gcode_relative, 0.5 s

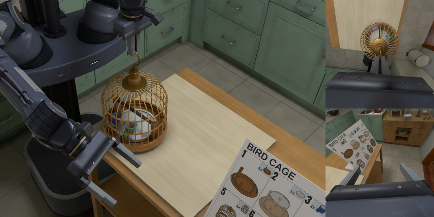R 827 -189 314, 75 43 -50, 50 -87 0, 110. L 470 60 363, 0 -1 -100, 22 -97 1, 5. Base. Camera 1328 -454 1115, -57 42 -71, 57 82 3

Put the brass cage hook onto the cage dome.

T1 G91 G1 X-0.2 Y0.3 Z0.2
T2 G91 G1 X-1.2 Y-0.4 Z-1.0 A0.1 B-0.1 C-55.4 S0.0
